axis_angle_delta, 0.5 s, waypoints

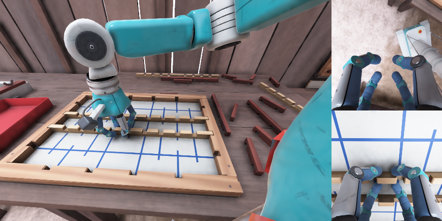R 400 -129 28, 0 -1 -100, 100 -2 0, 28, tips 0 -20 123, 20 0 123, 0 21 123, -21 0 123. L 389 303 226, -1 0 -100, 41 -91 0, 31, tips 0 22 123, 22 0 123, 0 -22 123, -22 0 123. Base. Head -43 38. Camera 140 -59 278, 58 -54 -61, -68 -73 0

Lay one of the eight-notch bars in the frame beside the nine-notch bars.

right position: 0.0 0.0 1.6; gripper: 2.9; thumb: 0.0 -0.1 0.0; index: 0.1 0.0 0.0; middle: 0.0 0.0 0.0; ring: 0.0 0.0 0.0
left position: 0.0 0.0 0.0; gripper: 3.1; thumb: 0.0 0.1 -0.1; index: 0.0 0.0 0.0; middle: 0.0 0.0 0.0; ring: 0.0 0.0 0.0
base: 0.0 0.0 0.0
